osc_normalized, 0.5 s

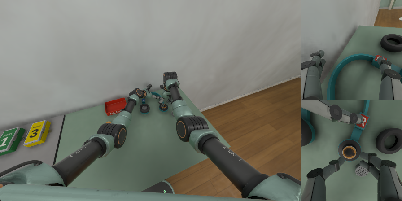R 640 -85 870, -1 -1 -100, 58 -81 0, 36, tips 0 -26 143, 12 27 145, -12 27 145. L 772 5 858, 67 -53 -52, -69 -70 -18, 126, tips 0 73 146, 12 -74 147, -12 -74 147. Base. Camera 133 5 1461, 67 3 -74, 5 -100 0

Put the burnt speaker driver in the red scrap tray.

[0.008, 0.011, -0.020, 0.002, 0.001, -0.009, 0.20, 0.000, -0.045, 0.008, 0.000, 0.032, 0.008, 0.000, 0.036, 0.008, 0.000, 0.000, 0.000, 0.000, 0.000, 0.000, -1.00, 0.000, 0.000, 0.000, 0.000, 0.000, 0.000, 0.000, 0.000, 0.000, 0.000, 0.000, 0.000]
